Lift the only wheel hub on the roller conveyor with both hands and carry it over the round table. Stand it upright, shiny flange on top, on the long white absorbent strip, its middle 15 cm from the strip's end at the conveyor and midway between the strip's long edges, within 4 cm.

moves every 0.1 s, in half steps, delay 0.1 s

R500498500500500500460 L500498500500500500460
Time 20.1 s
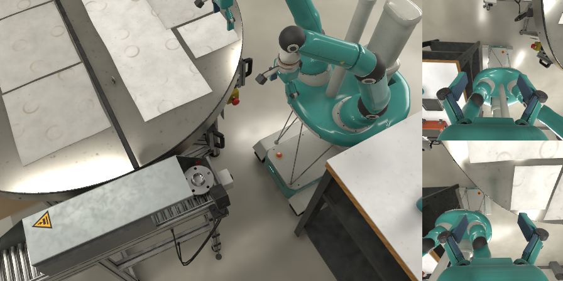C561 R500757527500600500453500588096e558730555 L547753441500600500453500588096e610729443

R501498496500500500460 L500500500500502502460
R502500489499500502460 L495504497501506504460
R500506473497498505500 L490514492502514508500
R498510457496496507460 L483524488503522514460
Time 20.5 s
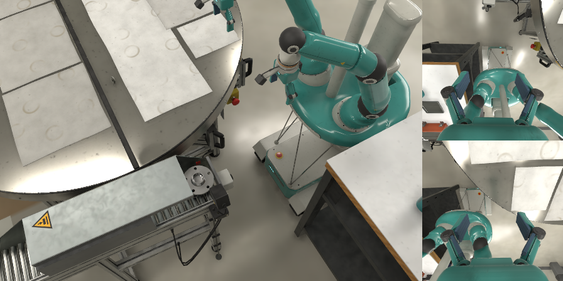C561 R500757525499600499453500588086e558730555 L546754440498600501456498590084e611729442

R495518437494496508460 L475534481505530521460
R493526421490496511460 L468544477505536528460
R490534410489494513460 L461552475502542534460
R490538401487494515462 L456558472499544539465
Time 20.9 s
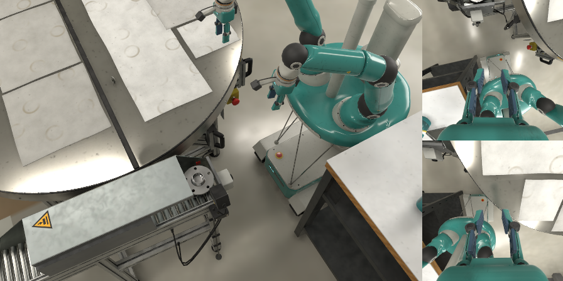C561 R498763510492600494450501587031e558730552 L540763436482598506479490597028e617728438

R489542396488494517500 L453562468495542540500
R489546396488492517500 L453562468492538541500
R487550398487492515500 L453562468488534542500
R486550400485492516500 L453560466484530543500
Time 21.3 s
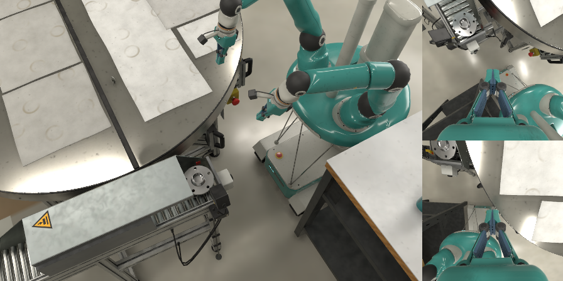C561 R496773488481597486445502584000e558730547 L530777430457590511512493599000e625728433

R486552400486494518500 L455560466477528541500
R486554400488494517500 L455562466473524540500
R485556403487492515500 L455562468468522537500
R483558405485492516500 L455562466463518534500
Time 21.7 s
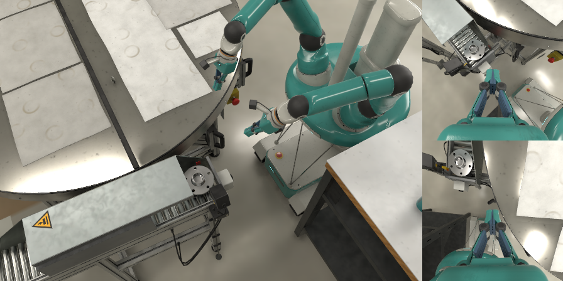C561 R493784467471593476441503581000e555732538 L520791422435576508530516594000e626729430

R484554417487494515500 L460554471464514529500
R487542437491496513500 L472542476470508522500
R490532451492496510500 L477532481473506517500
R489530455492496510500 L476530485475506514500
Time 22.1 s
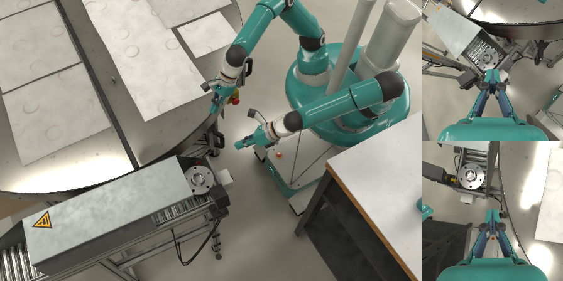C561 R489796451464588468438503578000e551736529 L512802416422563498533544584000e621731426

R484542444492496510500 L470540478466504514500
R480558427489494513500 L463554468455504517500
R474568418487492515500 L458562463444502516500
R472574418488492517500 L455562466438500515500
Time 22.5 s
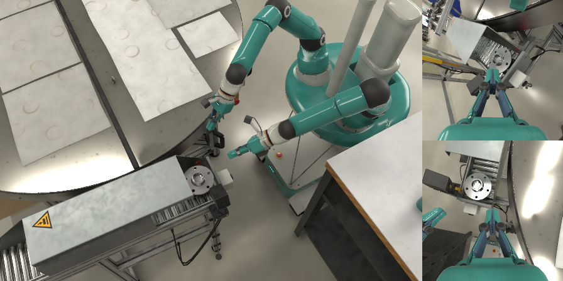C561 R486806437458582461434502575000e548741521 L504812411415551485530569566000e612736424

R468572429488494517500 L457558469437496513500
R469568440489494515500 L462554472440494508500
R470558452491494513500 L468546477448492506500
R475548465492496510500 L473536482456492505500
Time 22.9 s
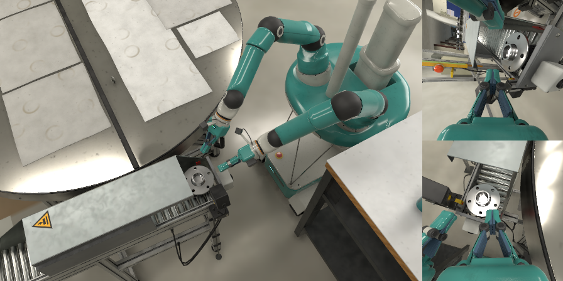C561 R479822422452574453431501572000e542752509 L496825404413533464523593530000e594748421

R481532480494498508500 L483522488468494504500
R487518489495498505500 L490512494480496503500
R493506496 L496506499490498500500
L498500500496498501500
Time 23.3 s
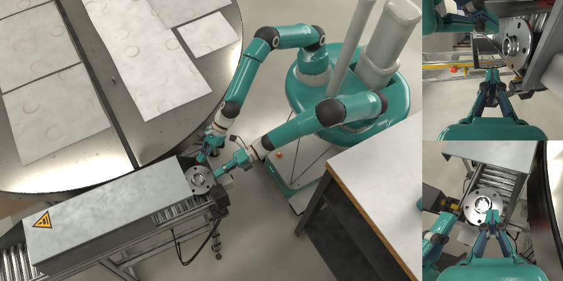C561 R475829418450570449429500570000e539760504 L492830402414523455520597511000e584758421

hold
hold
hold
hold
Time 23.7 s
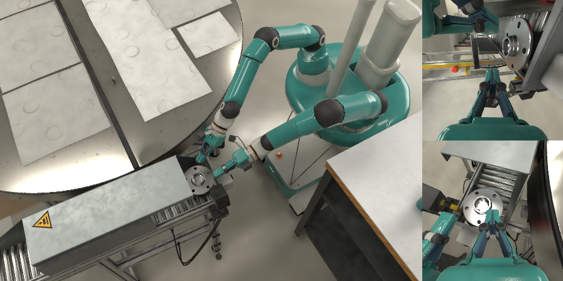C561 R475829418450570449429500570000e539760504 L492830402414522454520598510000e583759422

R502494501 L502494500
hold
L502494501
hold
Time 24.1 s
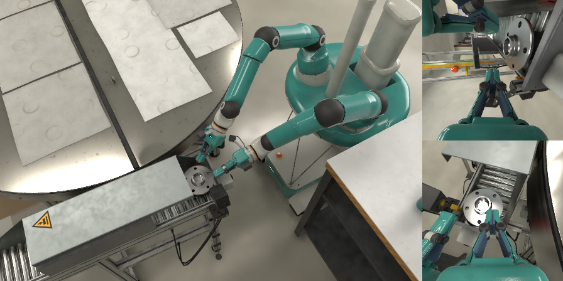C561 R475829418449570449429500570000e539760504 L492830402414522454520597510000e583758422

hold
R493508498 L495506497
R486518493 L488516495
R476528487 L477528489
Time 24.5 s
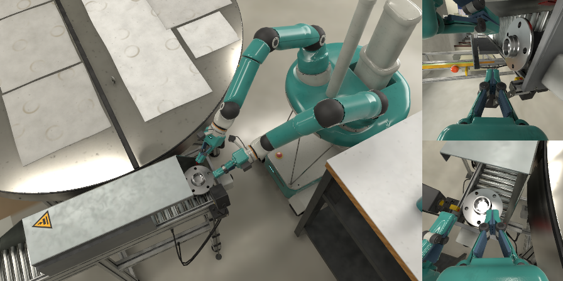C561 R475831417450570449429500571000e539761504 L491831401414522454520597510000e583759421

R471532482 L467532483
R469534481 L467532481
R471530480 L471530484
R480522484 L479524491
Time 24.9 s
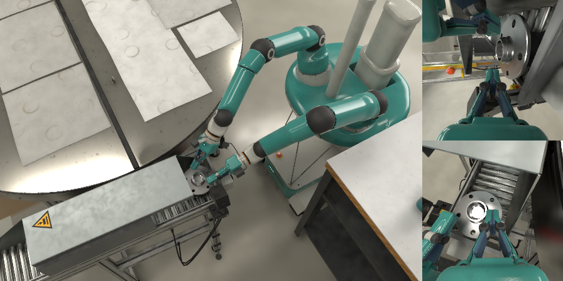C561 R468838414450570449429500570000e536770500 L484838398414522454520597511000e578767420

R489516490 L486518495
R495510495 L492510500
R501504496 L495506503
R506500492498500500500 L494500510500502500500
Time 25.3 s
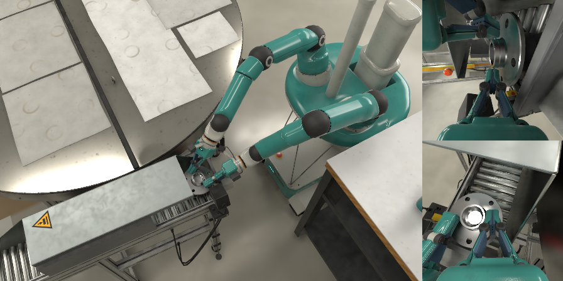C561 R466842411450570449429500570000e534777497 L481842397414522454520597510000e575772420

R513496486 L492498516500504500500
R518496481498498500500 L488496526498508499500
R526496473496494501500 L484496535498510499500
R528496471 L482496537
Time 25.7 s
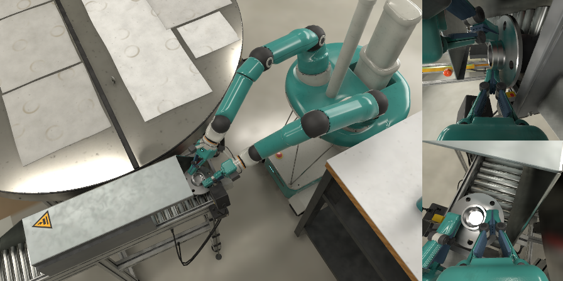C561 R466842411449569449429500571000e535777496 L480843397414522454520597510000e575773420

hold
hold
R528488471494496499500 L482490535498514500500
R528482471 L482484535499514502500
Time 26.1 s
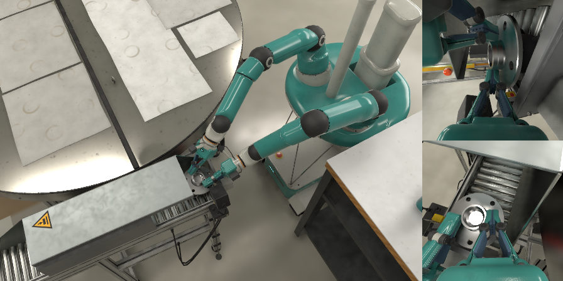C561 R466842411449569449429499571000e535777496 L480843397415522453520597510000e574773421

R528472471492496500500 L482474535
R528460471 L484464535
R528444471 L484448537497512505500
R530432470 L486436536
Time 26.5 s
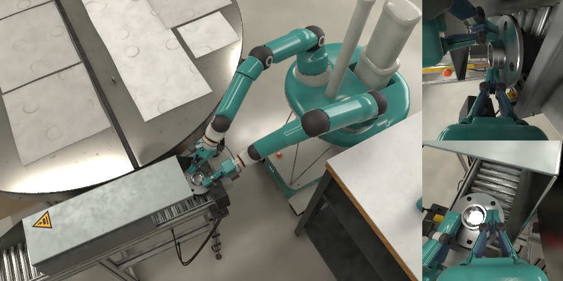C561 R466841411449570450430500571000e535776497 L480841397415523454521597511000e575771421

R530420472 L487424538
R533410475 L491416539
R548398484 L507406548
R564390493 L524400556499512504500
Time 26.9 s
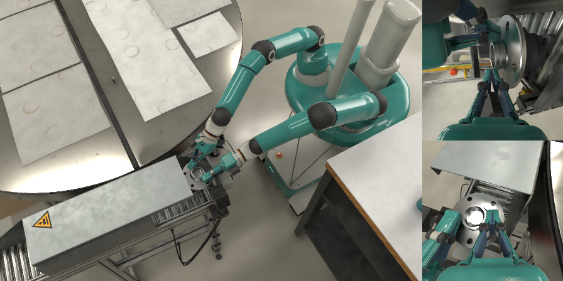C561 R467829412449570450430499571000e537770498 L481829398415523453520597510005e579763422

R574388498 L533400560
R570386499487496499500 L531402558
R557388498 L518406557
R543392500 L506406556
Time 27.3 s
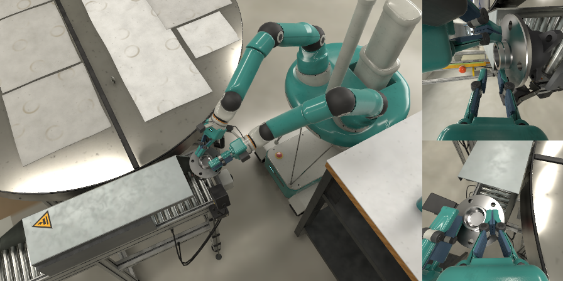C561 R476811417448570450430499571000e543755505 L490811403414523454521597509026e590748426

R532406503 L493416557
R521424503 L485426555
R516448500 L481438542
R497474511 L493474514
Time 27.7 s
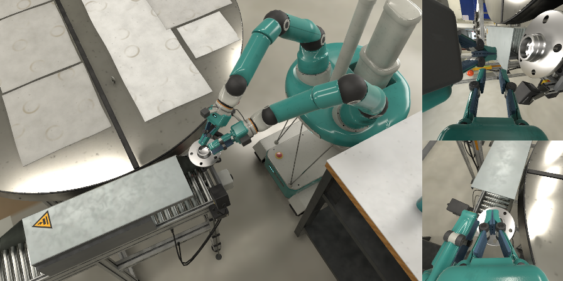C561 R480795419449568446428502570000e547747511 L490796413412522457520598508020e597740431

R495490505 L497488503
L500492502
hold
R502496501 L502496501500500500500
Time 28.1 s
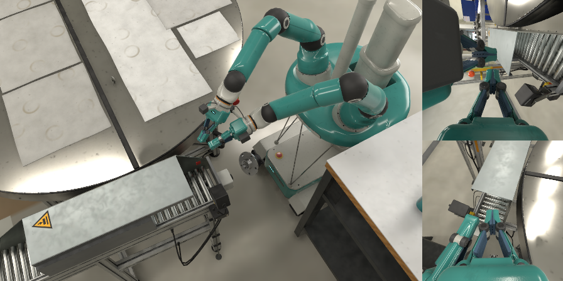C561 R480793420450568446428503570000e547746512 L489794414412521458519598509000e598739432

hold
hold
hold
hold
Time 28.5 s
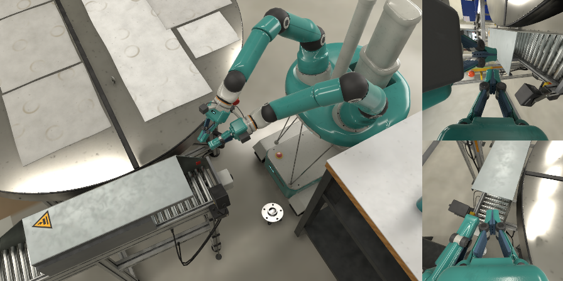C561 R480793420450568446428503570000e547746512 L489794414412521458520598509000e598739432

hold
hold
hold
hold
